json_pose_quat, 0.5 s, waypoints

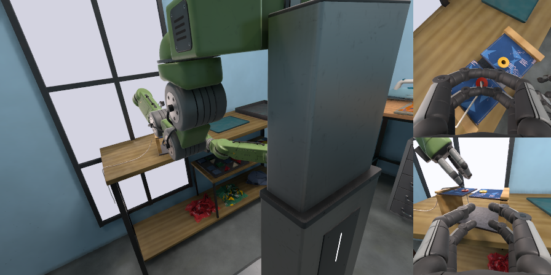R 598 8 888, 99 16 -4, 16 -99 0, 22, tips 18 -19 147, 18 19 146, -18 19 146, -18 -19 146. L 741 90 935, 32 -48 -82, -83 -56 1, 0, tips 18 5 132, 18 -5 132, -18 -7 132, -18 5 132. Base. Camera -326 384 1290, 83 -42 -38, -49 -87 -11
{"right": {"position": [0.598, 0.008, 0.888], "rotation": [0.057, -0.719, -0.059, -0.690], "gripper": 0.022, "thumb": [0.018, -0.019, 0.147], "index": [0.018, 0.019, 0.146], "middle": [-0.018, 0.019, 0.146], "ring": [-0.018, -0.019, 0.146]}, "left": {"position": [0.741, 0.090, 0.935], "rotation": [0.144, 0.844, -0.444, 0.265], "gripper": 0.000, "thumb": [0.018, 0.005, 0.132], "index": [0.018, -0.005, 0.132], "middle": [-0.018, -0.007, 0.132], "ring": [-0.018, 0.005, 0.132]}, "base": [0.000, 0.000, 0.000]}

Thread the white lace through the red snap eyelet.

{"right": {"index": [0.018, 0.019, 0.147], "middle": [-0.018, 0.019, 0.147], "ring": [-0.018, -0.019, 0.147]}, "left": {"position": [0.746, 0.087, 0.924], "rotation": [0.143, 0.844, -0.444, 0.266], "thumb": [0.018, -0.004, 0.126], "index": [0.018, 0.008, 0.123], "middle": [-0.018, 0.006, 0.124], "ring": [-0.018, -0.007, 0.124]}}
